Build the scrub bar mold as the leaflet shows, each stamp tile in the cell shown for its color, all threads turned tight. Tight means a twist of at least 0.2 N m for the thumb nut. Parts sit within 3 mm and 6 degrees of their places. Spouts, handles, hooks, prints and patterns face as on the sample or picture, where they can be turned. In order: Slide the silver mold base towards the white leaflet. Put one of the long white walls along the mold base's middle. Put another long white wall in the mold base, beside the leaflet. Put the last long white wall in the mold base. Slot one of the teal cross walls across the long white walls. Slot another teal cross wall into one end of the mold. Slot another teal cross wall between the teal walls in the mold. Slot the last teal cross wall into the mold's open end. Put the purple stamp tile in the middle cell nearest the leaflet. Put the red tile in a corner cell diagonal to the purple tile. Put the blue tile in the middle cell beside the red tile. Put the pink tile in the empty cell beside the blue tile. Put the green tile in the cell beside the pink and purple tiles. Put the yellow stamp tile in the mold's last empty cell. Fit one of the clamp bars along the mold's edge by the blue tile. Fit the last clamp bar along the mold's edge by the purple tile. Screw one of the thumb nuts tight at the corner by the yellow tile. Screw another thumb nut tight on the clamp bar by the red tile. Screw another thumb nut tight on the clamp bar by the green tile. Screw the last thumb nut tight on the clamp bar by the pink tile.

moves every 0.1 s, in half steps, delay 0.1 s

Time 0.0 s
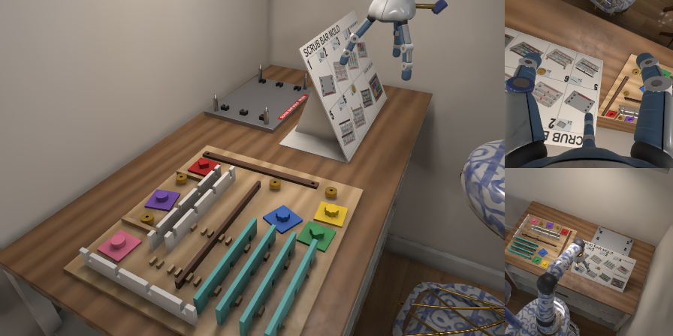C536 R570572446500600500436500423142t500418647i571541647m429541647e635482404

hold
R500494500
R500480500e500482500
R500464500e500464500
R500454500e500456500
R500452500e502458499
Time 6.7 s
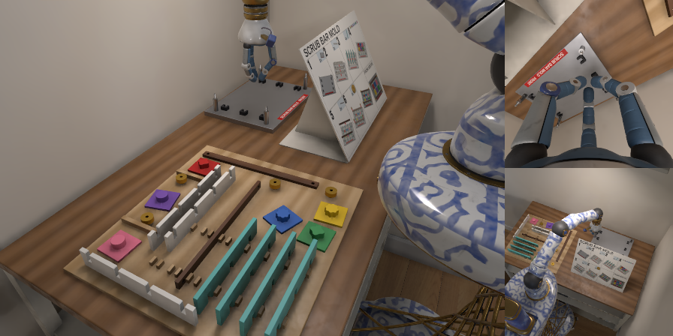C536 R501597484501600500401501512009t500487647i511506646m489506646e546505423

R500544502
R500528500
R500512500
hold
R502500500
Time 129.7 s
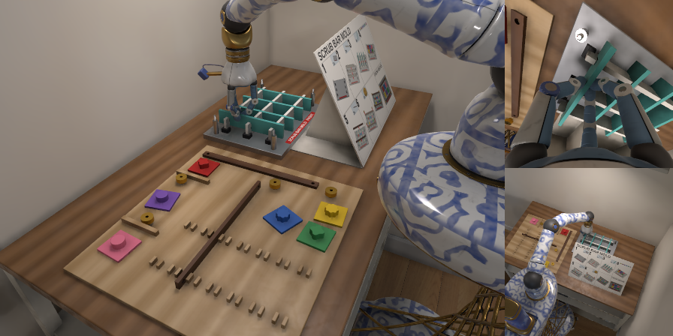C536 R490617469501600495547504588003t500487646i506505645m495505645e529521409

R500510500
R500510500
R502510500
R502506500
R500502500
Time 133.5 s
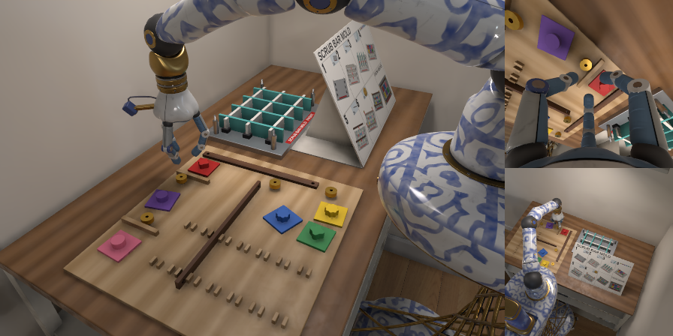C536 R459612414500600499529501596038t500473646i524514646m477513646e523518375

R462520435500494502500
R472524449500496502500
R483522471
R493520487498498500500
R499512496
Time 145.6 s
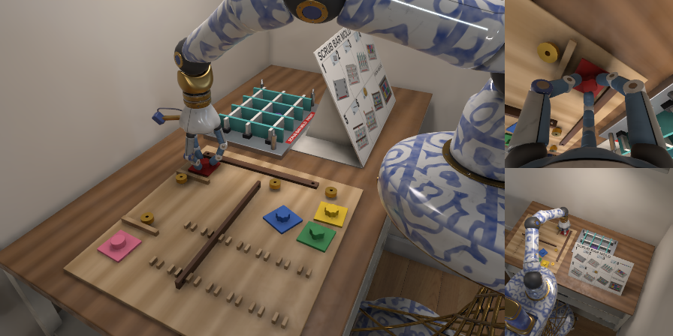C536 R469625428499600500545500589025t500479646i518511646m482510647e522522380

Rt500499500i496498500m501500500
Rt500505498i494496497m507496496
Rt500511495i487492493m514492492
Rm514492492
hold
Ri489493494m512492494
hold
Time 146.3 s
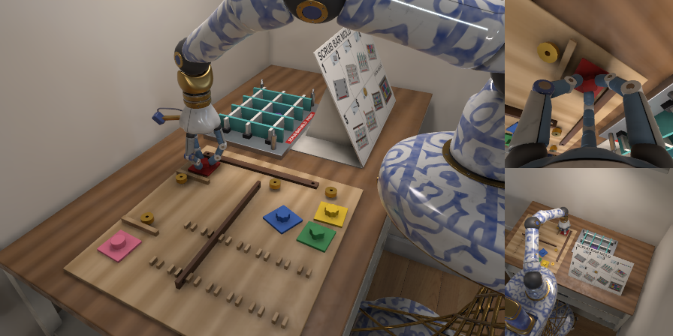C536 R469625428499600500545500589021t500481646i516509646m485509646e522522380

hold
R500484500
R503464503
R510444516
R518434533
R529440555
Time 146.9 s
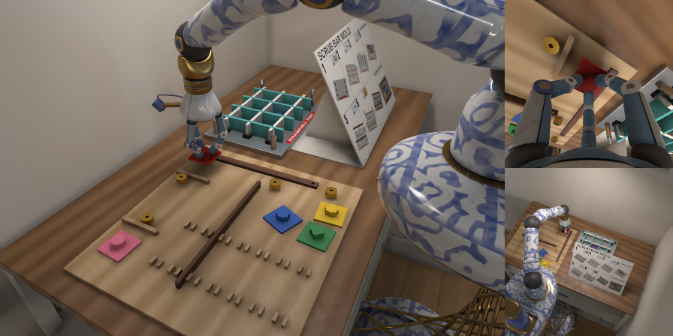C536 R471616431499600500545500589021t500481646i516509646m485509646e523517380

R539456571499500502500
R542472583e510488545
R543484588
R546494590500500500500
R545498588500500502500
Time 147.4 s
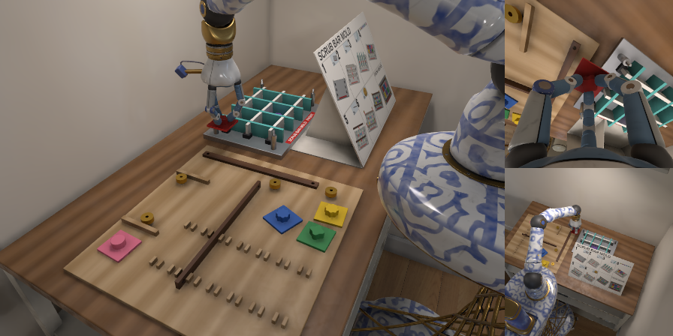C536 R481607452498600499545502589021t500481646i516509646m485509646e527511391

R545500586500500502500
R541502581500500502500
R534508568
R526512551
R515516529
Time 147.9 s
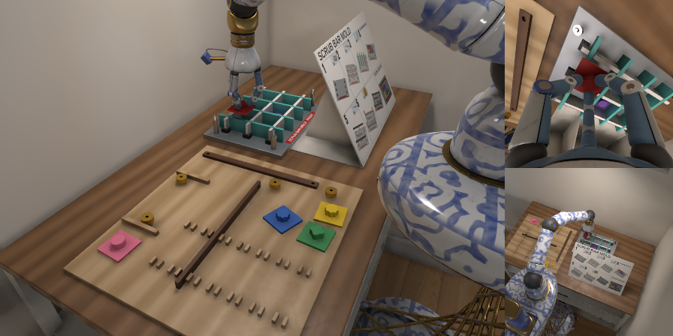C536 R492608473497600498545503589021t500481646i516509646m485509646e531514407

R507518513
R501510504
R500502500
hold
Ri490492494m511492494
R500500500
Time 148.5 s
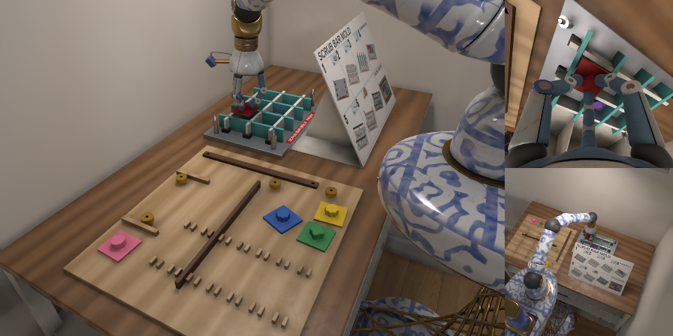C536 R494611476497600499545503589021t500481646i516509646m485509646e531516411

R500504498
R500508498
R500510498
R502510500
R502510500
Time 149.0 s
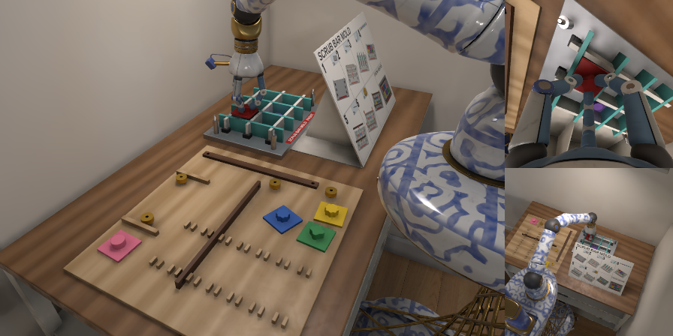C536 R494613476497600499545503589021t500480646i516509646m484508646e531517411

R500510500
R500510500
R500508500
R500508500
R500508500
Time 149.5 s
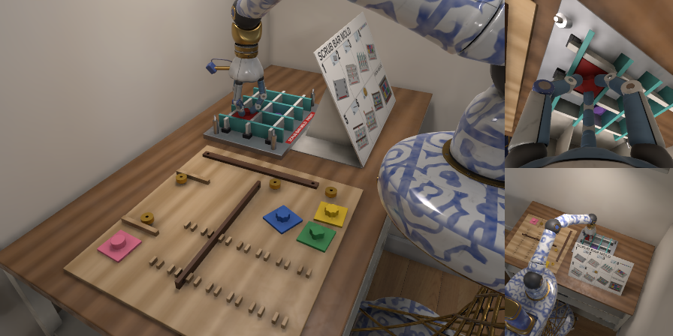C536 R494616476497600499545503589021t500480646i516509646m484508646e531518411

R500508500
R500508500e496508499
R500510500e493512497
R500510500t500511495i490492494m510491494
R500506500
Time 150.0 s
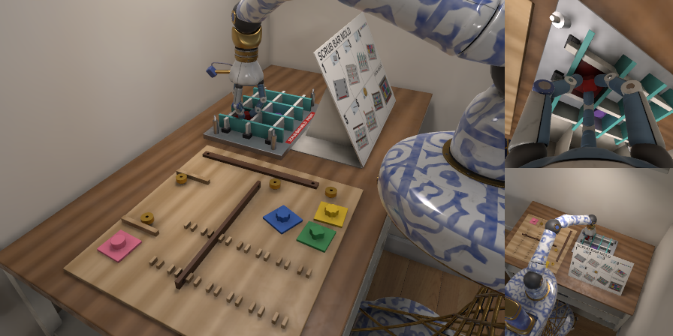C536 R494619476497600499545503589021t500480646i516509646m484508646e530520411

hold
Rt500513494i488491493m512491493
Rt500514493i486490492m514490492
Rt500510496i491492495m509492495
Rt500504498i496497498m504497498
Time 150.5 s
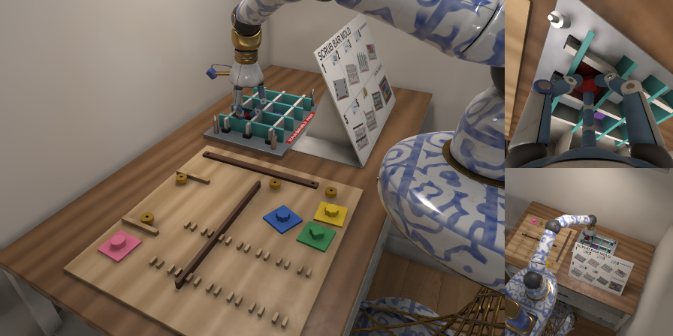C536 R494619476497600499545502589021t500481646i516509646m485508646e530521411

R500498500t500499500i501500500m499500500
Rt500499500i501501500m499501500
R500496500t500498500i501501500m498501500
R500496500t500498500i502501500m498501500
R500494500t500497500i502501500m497501500
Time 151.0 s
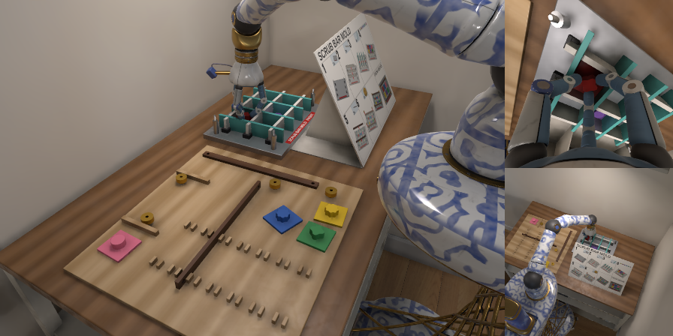C536 R494619476497600499545503589025t500478646i518511646m483510646e530521411

Rt500497500
hold
hold
hold
R500482498
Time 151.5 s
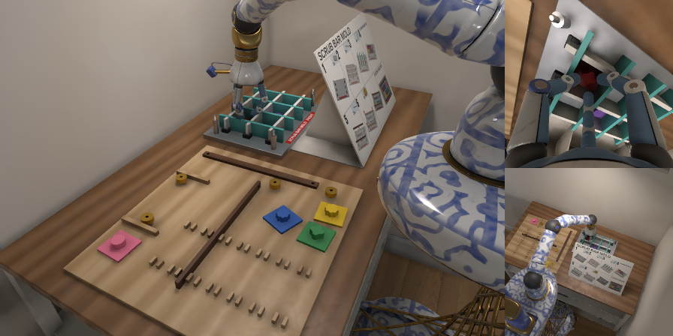C536 R494618476497600499545503589029t500477646i519511646m480510646e530520411

R503464493t500495501i502501500m497502500
R509458467500490500500t500497500i503502500
R514460437500478500500t500498500i503502500m497502500
R519474413502470500500m498502500
R522492400501466498500
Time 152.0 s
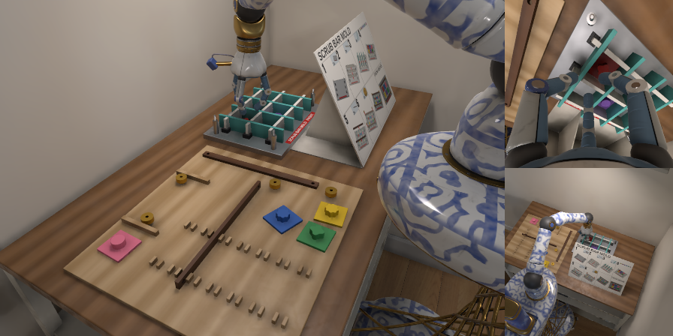C536 R496609466496600499535502594036t500473646i522513646m478512646e531511404

R523500396501464498500i501500500
R523500396500462498500
R525500396500462498500
R523502396500464498500e525460441
R523502396501464498500
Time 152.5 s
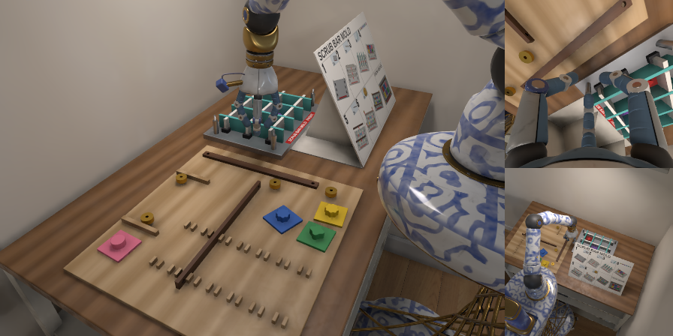C536 R502609438497600500500500600038t500473646i523513646m477513646e538494387

R521502398501464498500
R523502398500464498500
R521504398500466498500
R521508398500466498500
R521512398499464496500
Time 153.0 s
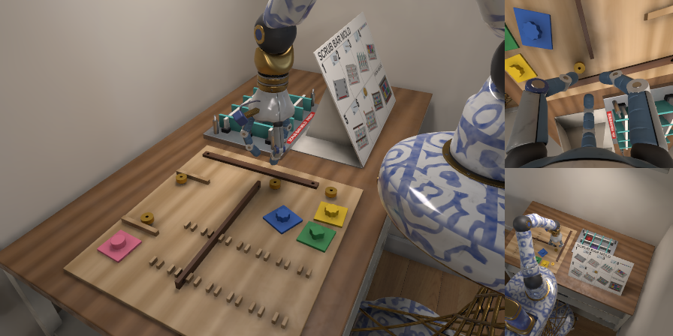C536 R509609409498600500466499594038t500473646i523513646m477513646e546485373

R523516404500464498500
R520522409500468498500
R517530424500474498500
R512534446500482498500
R507530470498490500500
